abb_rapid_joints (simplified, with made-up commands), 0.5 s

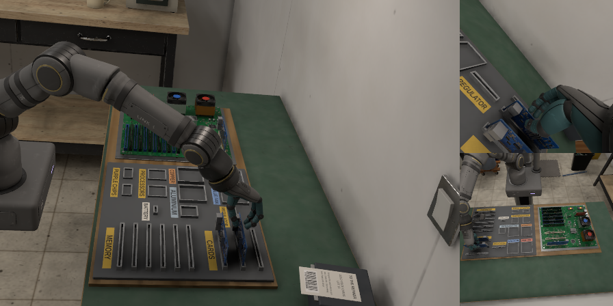R joints 31 42 9 72 14 32 -37, 620 -206 79, 1 -5 -100, 100 1 1, 11, tips 13 27 104, 20 51 105, 6 51 105. Torso joints 544. Base. Camera 381 -1149 798, 17 85 -49, 98 -12 13
MoveAbsJ [31.0,42.1,9.4,71.6,14.3,32.1,-37.1], v10, fine, tool0;
g_MoveTo 11.3;
Set_thumb [12.7,27.4,104.1];
Set_index [20.2,51.4,105.2];
Set_middle [5.8,51.3,104.8];
Set_torso [544.0];
Set_base [0.0,0.0,0.0];

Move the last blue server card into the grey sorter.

MoveAbsJ [16.0,32.5,4.1,81.9,9.2,28.8,-21.1], v200, fine, tool0;
g_MoveTo 11.4;
Set_thumb [12.6,27.3,104.1];
Set_index [20.2,51.3,105.2];
Set_base [0.0,-0.1,0.0];
